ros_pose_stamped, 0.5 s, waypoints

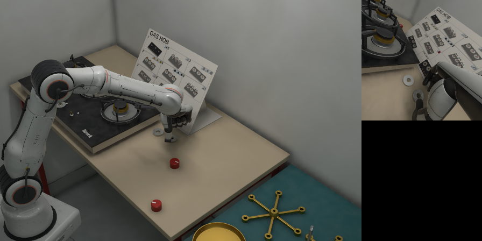R 629 -203 29, 0 1 -100, 94 34 0, 28, tips 23 32 155, 23 101 156, 9 61 105, -14 57 93, -30 56 84. Base. Camera -591 -940 1187, 69 39 -61, 49 -87 0
pose: {position: {x: 0.6292, y: -0.2034, z: 0.0290}, orientation: {x: -0.573, y: -0.819, z: -0.002, w: 0.002}}
gripper: {position: 0.0279}
thumb: {thumb_x: 0.0230, thumb_y: 0.0320, thumb_z: 0.1546}
index: {index_x: 0.0233, index_y: 0.1011, index_z: 0.1561}
middle: {middle_x: 0.0091, middle_y: 0.0614, middle_z: 0.1050}
ring: {ring_x: -0.0140, ring_y: 0.0572, ring_z: 0.0934}
little: {little_x: -0.0305, little_y: 0.0556, little_z: 0.0844}
base: {forward: 0.0000, left: 0.0000, turn_left: 0.000}

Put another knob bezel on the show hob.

pose: {position: {x: 0.6292, y: -0.2036, z: 0.0008}, orientation: {x: -0.574, y: -0.819, z: -0.002, w: 0.001}}
thumb: {thumb_x: 0.0227, thumb_y: 0.0319, thumb_z: 0.1552}
index: {index_x: 0.0239, index_y: 0.1006, index_z: 0.1564}
middle: {middle_x: 0.0091, middle_y: 0.0619, middle_z: 0.1048}
ring: {ring_x: -0.0140, ring_y: 0.0572, ring_z: 0.0935}
little: {little_x: -0.0299, little_y: 0.0556, little_z: 0.0842}
base: {forward: -0.0001, left: -0.0002, turn_left: 0.000}
